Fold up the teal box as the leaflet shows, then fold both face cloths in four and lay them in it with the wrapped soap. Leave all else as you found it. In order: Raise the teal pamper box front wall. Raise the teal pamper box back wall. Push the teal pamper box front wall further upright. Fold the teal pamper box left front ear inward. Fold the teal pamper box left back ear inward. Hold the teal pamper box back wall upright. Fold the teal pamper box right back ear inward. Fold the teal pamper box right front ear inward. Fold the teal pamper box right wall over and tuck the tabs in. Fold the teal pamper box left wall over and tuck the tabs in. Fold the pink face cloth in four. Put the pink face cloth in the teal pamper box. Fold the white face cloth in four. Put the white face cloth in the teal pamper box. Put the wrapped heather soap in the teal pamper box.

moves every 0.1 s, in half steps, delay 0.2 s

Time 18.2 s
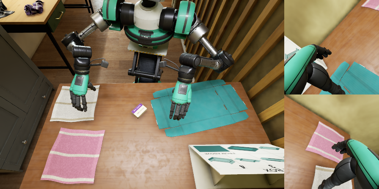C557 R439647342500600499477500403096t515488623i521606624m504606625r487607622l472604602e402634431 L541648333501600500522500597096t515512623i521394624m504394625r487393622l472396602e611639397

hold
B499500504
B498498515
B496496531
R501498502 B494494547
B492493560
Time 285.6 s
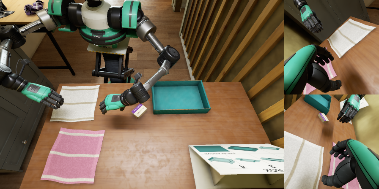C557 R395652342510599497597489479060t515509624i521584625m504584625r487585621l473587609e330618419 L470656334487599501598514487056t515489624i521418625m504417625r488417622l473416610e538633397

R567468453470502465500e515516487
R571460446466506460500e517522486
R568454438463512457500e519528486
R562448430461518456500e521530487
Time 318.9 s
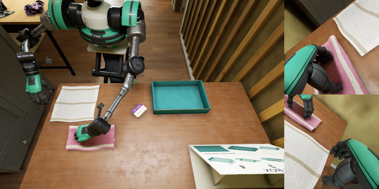C557 R373667358509599496510495401059t515510624i521584625m504584625r487584622l473587609e320643452 L435689312499600506600501503070t514496624i521411625m504411625r487410622l472409609e492635382

hold
Lt501499501
Li499500500r500500499
Lm500498501
Lt501494500i500503500m500501500r500505500l500505501
Lt501478498i500511500m500506499r500506500l500506501
Lt503461494i500520499m500511499
Lt503458490i500523497m500514498r500506500l500504500
Lt502474493i500518497m500515499r500510500l500508500
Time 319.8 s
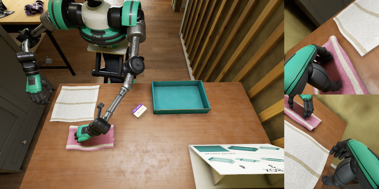C557 R372667358509599496510495401059t515510624i521584625m504584625r487584622l473587609e320643453 L435689312499600506600501503055t515486624i521417625m504414625r487415621l472414610e492635382

Lt500494498m500513499r500514500l500513500
L502506499t499507503i500505500m500509500r500514500l500514500
L502508499t499509504i500502501m500505501r500510500
Lt499509504r500507500l500506499
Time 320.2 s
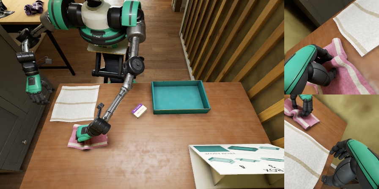C557 R372667358509599496510495401059t515510624i521584625m504584625r487584622l473587609e320643453 L435690312498600507600501503011t517458619i521434624m504429624r487427621l472425610e492636382

L504510501t499507503m500502501r500505500l500504499
Lt499507502i500498501m500500501r500501500l500501500
Lt499513502i500492501m500494501r500493501l500493501
L506510500t499521502i500485501m500487501r500485500l500487501
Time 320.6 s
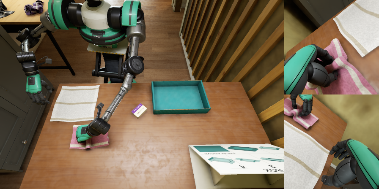C557 R372667358509599496510495401059t515510624i521584625m504584625r487584622l473587609e320643453 L434689312498600506600502503016t516465622i521435625m504433624r487435622l472434609e491635382

Lt499521502i500484501m500486501r500485500l500484500
Lt499519501i500486500m500487501r500486499l500488499
Lt499516500i500490499m500491500r500490499
Lt499513500m500494500
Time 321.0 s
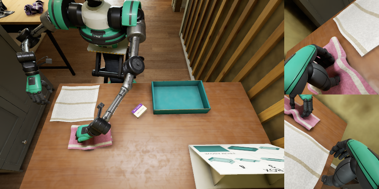C557 R373667358509599496510495401059t515510624i521584625m504584625r487584622l473587609e320643453 L435689312498600506600502503044t516481624i521422626m504421625r487421622l472419610e491635382

L504510501t499511499r500500501
Lt500498500i500500501m500499500r500507501l501504500
Lt501482499i500508500m500504500
Lt502465495i500517499m500509500l500503500
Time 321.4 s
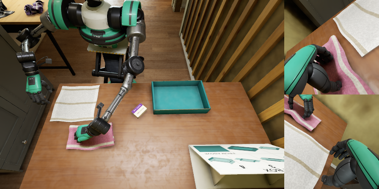C557 R372667358509599496510495401059t515510624i521584625m504584625r487584622l473587609e320643453 L435689312499600506600501503062t515492624i521414625m504415625r487415622l472415609e491635382

Lt504454486i500524496m500513498
Lt504462485i500522495m500514498r500505500l500504500
Lt502482493i500515497m500512499r500509500l500509500
Lt500493498i499510498m500508500r500507500l500507500
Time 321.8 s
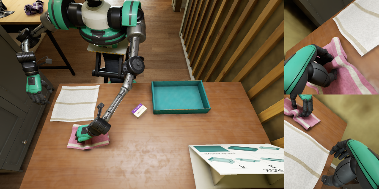C557 R372667358509599496510495401059t515510624i521584625m504584625r487584622l473587609e320643453 L435690312498600507600501503011t518455617i521432624m504424623r487421622l472419609e492636382

L503508501t498507504i499503500m500502501r500502500l500502500
Lt497522506i500495501m500497501r500498500l500497500
Lt497527506i500493501m500496501r500497500l500496500
Lt498526504i501491501m500495501r500496500
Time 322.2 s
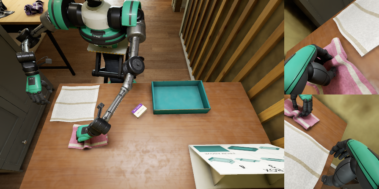C557 R372667358509599496510495401059t515510624i521584625m504584625r487584622l473587609e320643453 L435690312498600506600502503011t517456619i520433624m504429624r487428622l472426609e492636382

Lt499520502i501492501
L502510499t499516502m500496502
Lt500512501i500496501r500498500
Lt500500501i500499500m500499500r500504500l500504500
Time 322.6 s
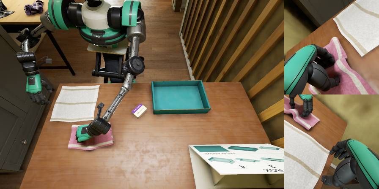C557 R372667358509599496510495401059t515510624i521584625m504584625r487584622l473587609e320643453 L435689312498600506600502503042t515482624i521425625m504425625r487424622l472423609e492636382

L504510501t501480497i499509499m500504499r500506500l500505500
Lt503463490i499518496m500508498
Lt505453482i499523494m500512497
Li500520494m500512497r500505500l500504500
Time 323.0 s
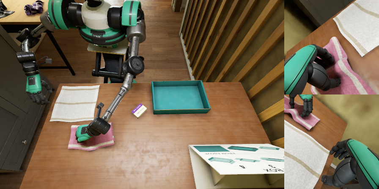C557 R372667358509599496510495401059t515510624i521584625m504584625r487584622l473587609e320643453 L435689312499600506600501503035t515477624i521428625m504426625r487428622l472427609e491635382

Lt501485494i500513497m500509499r500506500l500506500
L503508501t501490497i500511498r500506500l500506500
Lt500494499i500509498m500506500r500505500l500505500
Lt499498500i500507499m500505500r500505500l500504500
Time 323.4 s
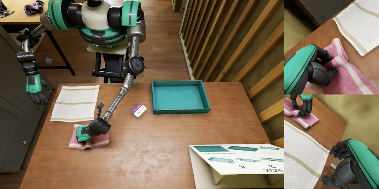C557 R372667358509599496510495401059t515510624i521584625m504584625r487584622l473587609e320643453 L435690312498600506600502503007t517457619i521436624m504434624r487434622l472432609e491636382

L504510501t499501501i500505499m500504500l500504500
Lt499502501i500504499m500503500l500502500
Lt498505502i500501500m500501500r500500499l500499500
Lt499503501i500502499r500502500l500501500
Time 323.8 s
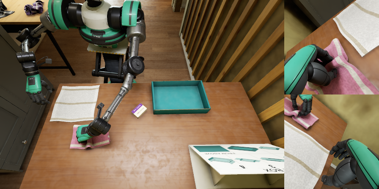C557 R372667358509599496510495401059t515510624i521584625m504584625r487584622l473587609e320643453 L434690312498600506600502503008t517460621i521437625m504435625r487438622l472437609e491636382

Lt500494498i500506498m500502499
Lt501486495i500510497m500504499
Lt501485495m500505499
Lt502476488i499516494m500508497
Lt504469482i499520492m500510496r500502499
Lt504468481i499521491m501510496l500501500
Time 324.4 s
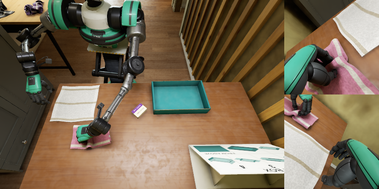C557 R372667358509599496510495401059t515510624i521584625m504584625r487584622l473587609e320643453 L435690312498600506600502503007t517460622i521438625m504436624r487439622l472439609e491636382

Lt504469482r500502500
Lt504469482m500510497r500502500
L503510501t504468481i498522491r500503500l500501500
Lm500511496
Li500523491r500503500l500502500
hold
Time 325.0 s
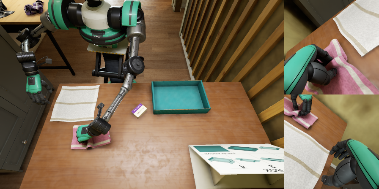C557 R372667358509599496510495401059t515510624i521584625m504584625r487584622l473587609e320643453 L435690312498600506600502503004t516458621i518439624m503438624r487440622l472440609e491636382

hold
Lt501467481m501510497r500502499
Lt500466480r500502499
L504508501m500510496l500501500
